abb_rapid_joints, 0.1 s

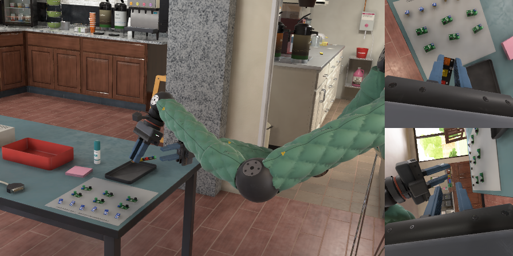R joints 22 16 -28 94 -105 25 36, 880 8 126, 66 75 -1, 7 -8 -99, 28. L joints 57 17 -56 79 24 -101 -93, 960 95 132, 36 31 -88, 70 -71 4, 21. Torso joints 714. Camera 514 1445 667, 18 -94 -28, -98 -20 6
T_ROB_R: MoveAbsJ [22.3,15.8,-27.9,94.4,-105.4,25.3,36.4], vmax, fine, tool0;
T_ROB_R: g_MoveTo 27.8;
T_ROB_L: MoveAbsJ [56.6,17.2,-55.6,79.2,23.8,-100.6,-93.1], vmax, fine, tool0;
T_ROB_L: g_MoveTo 20.9;
Set_torso [713.8];

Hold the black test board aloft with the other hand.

T_ROB_R: MoveAbsJ [21.9,14.8,-27.6,93.3,-103.3,24.0,35.8], vmax, fine, tool0;
T_ROB_L: MoveAbsJ [56.5,16.3,-55.3,78.5,23.0,-102.6,-89.8], vmax, fine, tool0;
T_ROB_L: g_MoveTo 0.0;
